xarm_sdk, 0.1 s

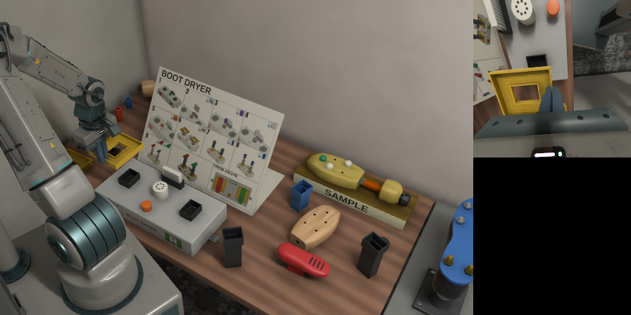R 249 376 148, 0 0 -100, -96 -29 0, 1. Base. Camera -86 -606 1059, 46 57 -68, 78 -63 1
arm.set_servo_cartesian([248.7, 375.6, 148.3, -179.7, 0.2, -73.3])
arm.set_gripper_position(11)
base.move(0.0, 0.0, 0.0)

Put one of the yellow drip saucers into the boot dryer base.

arm.set_servo_cartesian([246.5, 332.7, 134.2, -179.9, -0.3, -72.8])
arm.set_gripper_position(1)
base.move(0.1, 0.0, 0.0)
